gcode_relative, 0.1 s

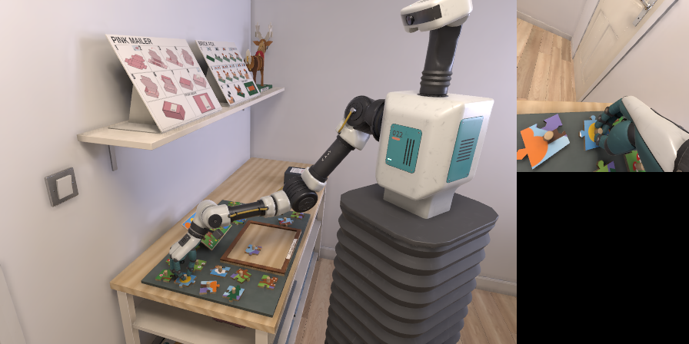R 531 -399 38, -1 0 -100, 100 9 -1, 6, tips 15 35 125, 24 57 126, 6 55 126, -10 40 66, -21 39 60. Base. Camera 764 480 742, -47 -81 -36, -87 50 1

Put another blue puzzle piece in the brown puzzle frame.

G91 G1 X0.0 Y0.0 Z0.0 A0.0 B0.0 C0.0 S0.0
M100 (ring) 0.0 -0.4 -1.1
M100 (little) -0.2 0.4 -1.7
